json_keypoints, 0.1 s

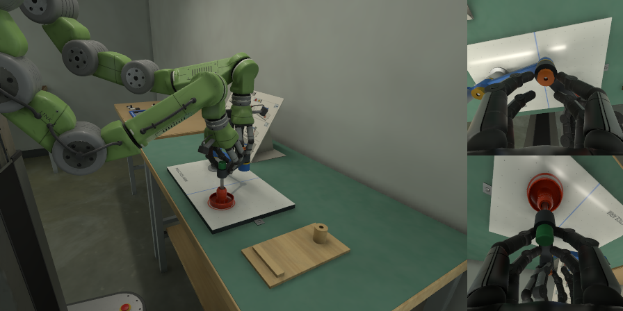R 532 -94 132, 28 25 -93, -66 75 1, 19, tips 18 -17 147, 18 18 147, -18 15 146, -18 -13 146. L 595 -20 147, 0 0 -100, -1 -100 0, 35, tips 19 25 146, 18 -26 146, -18 -24 146, -18 24 146. Base. Camera 311 -795 461, 30 88 -38, 95 -31 2
{"right": {"points": [498.0, -124.8, 243.4, 544.6, -109.2, 132.2, 518.7, -79.7, 132.4], "thumb": [18.2, -16.9, 146.7], "index": [18.4, 18.3, 147.0], "middle": [-18.4, 15.3, 146.0], "ring": [-18.4, -13.4, 146.1]}, "left": {"points": [594.9, -20.6, 267.4, 594.1, -47.9, 147.3, 594.9, 7.1, 147.4], "thumb": [18.5, 25.4, 146.3], "index": [18.4, -25.6, 146.4], "middle": [-18.4, -23.9, 145.8], "ring": [-18.4, 23.6, 145.9]}, "base": [0.0, 0.0, 0.000]}

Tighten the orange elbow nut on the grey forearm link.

{"right": {"points": [497.3, -125.9, 243.8, 539.5, -104.8, 132.8, 523.5, -86.4, 132.9], "thumb": [18.4, 10.2, 133.6], "index": [18.4, -20.6, 126.0], "middle": [-18.4, -21.7, 121.0], "ring": [-18.4, 21.5, 123.1]}, "left": {"points": [597.5, -30.0, 267.5, 610.1, -53.8, 147.4, 583.7, -6.3, 147.5], "thumb": [18.6, 25.2, 146.3], "index": [18.4, -25.1, 146.2], "middle": [-18.4, -24.8, 146.0], "ring": [-18.4, 24.8, 146.8]}, "base": [0.0, 0.1, 0.000]}
